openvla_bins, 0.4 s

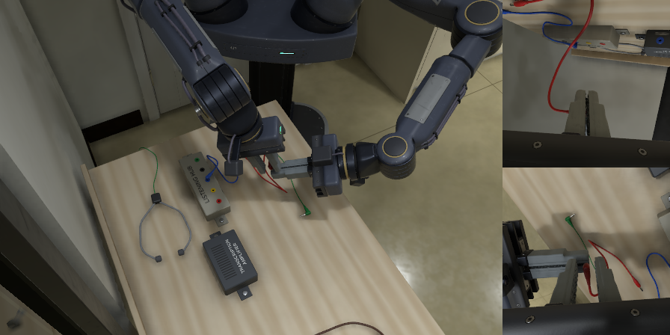R 34 -4 884, 35 49 80, -94 14 33, 20. L 52 7 905, -95 12 30, -4 87 -49, 2. Camera 1667, 0 -57 -82

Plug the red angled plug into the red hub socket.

129 128 129 128 127 127 0 128 128 128 128 128 128 0
